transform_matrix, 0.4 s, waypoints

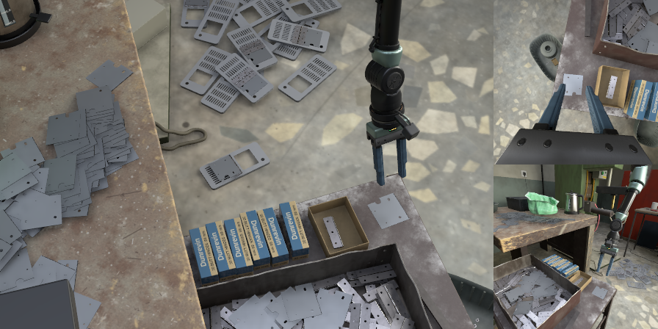R 43 314 618, 22 29 -93, 80 -60 0, 40. Camera 1046 576 2056, -49 -31 -81, -51 86 -2
matrix: 0.555 0.803 0.216 0.043 0.750 -0.596 0.288 0.314 0.360 0.003 -0.933 0.618; gripper: 0.040

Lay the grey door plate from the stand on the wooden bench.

matrix: 0.555 0.803 0.217 0.043 0.750 -0.596 0.288 0.314 0.360 0.003 -0.933 0.549
